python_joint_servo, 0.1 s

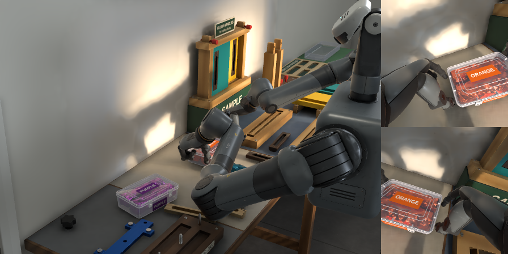R joints 9 97 -35 117 63 -28 65, 539 -380 36, 4 34 -94, 97 -23 -4, 29, tips 17 16 124, 26 78 125, 6 44 74, -13 40 66. L joints 55 12 -66 90 22 -74 92, 560 -182 35, -4 -34 -94, -100 -3 5, 35, tips 17 -11 124, 27 -80 125, 6 -44 74, -13 -40 66. Torso joints 581. Base. Camera -67 1209 826, 39 -83 -41, -90 -43 2
right.servo_j([0.161, 1.700, -0.602, 2.048, 1.095, -0.484, 1.133])
right.gripper.move(0.029)
right.move_thumb(0.017, 0.016, 0.124)
right.move_index(0.026, 0.078, 0.125)
right.move_middle(0.006, 0.044, 0.074)
right.move_ring(-0.013, 0.040, 0.066)
left.servo_j([0.963, 0.214, -1.152, 1.566, 0.391, -1.290, 1.606])
left.gripper.move(0.035)
left.move_thumb(0.017, -0.011, 0.124)
left.move_index(0.027, -0.080, 0.125)
left.move_middle(0.006, -0.044, 0.074)
left.move_ring(-0.013, -0.040, 0.066)
torso.move(0.581)
base.move(0.000, 0.000, 0.000)

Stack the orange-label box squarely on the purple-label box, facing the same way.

right.servo_j([0.161, 1.700, -0.602, 2.049, 1.096, -0.484, 1.133])
right.gripper.move(0.039)
right.move_thumb(0.017, 0.009, 0.124)
right.move_index(0.027, 0.084, 0.125)
right.move_middle(0.006, 0.044, 0.075)
right.move_ring(-0.013, 0.040, 0.067)
left.servo_j([0.961, 0.216, -1.152, 1.568, 0.390, -1.290, 1.605])
left.gripper.move(0.037)
left.move_thumb(0.017, -0.009, 0.124)
left.move_index(0.027, -0.084, 0.125)
left.move_ring(-0.013, -0.041, 0.067)
